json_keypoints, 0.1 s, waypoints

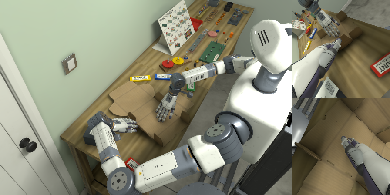R 447 -168 31, -3 -38 -92, 13 92 -38, 30, tips 55 104 74, 27 144 96, 4 154 102, -17 145 98, -40 123 85. L 513 221 131, 1 4 -100, 15 99 4, 28, tips 55 -104 74, 26 -141 101, 4 -153 102, -18 -145 97, -40 -120 89. Base. Camera 20 687 1136, 41 -55 -73, -79 -61 2
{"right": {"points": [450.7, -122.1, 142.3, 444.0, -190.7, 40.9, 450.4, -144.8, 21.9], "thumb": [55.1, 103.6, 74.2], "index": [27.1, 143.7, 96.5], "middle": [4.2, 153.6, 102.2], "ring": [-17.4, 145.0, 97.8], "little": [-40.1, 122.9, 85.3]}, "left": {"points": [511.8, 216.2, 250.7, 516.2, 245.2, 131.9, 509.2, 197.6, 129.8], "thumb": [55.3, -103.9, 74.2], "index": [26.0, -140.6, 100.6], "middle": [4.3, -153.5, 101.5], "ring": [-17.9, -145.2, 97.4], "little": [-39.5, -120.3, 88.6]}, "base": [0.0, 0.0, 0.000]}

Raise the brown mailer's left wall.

{"right": {"points": [453.0, -117.5, 120.1, 442.6, -189.9, 23.4, 446.8, -160.3, 6.9], "thumb": [54.7, 103.8, 74.3], "index": [26.7, 143.3, 96.4], "middle": [-0.3, 132.0, 119.9], "ring": [-18.3, 144.9, 97.4], "little": [-40.0, 122.3, 85.1]}, "left": {"points": [506.4, 169.3, 258.4, 512.3, 216.3, 145.6, 505.5, 170.4, 136.1], "thumb": [55.4, -103.9, 74.2], "index": [27.0, -143.7, 96.5], "middle": [4.3, -153.4, 101.6], "ring": [-17.9, -145.2, 97.2], "little": [-39.8, -122.6, 85.4]}, "base": [0.1, 0.3, 0.001]}
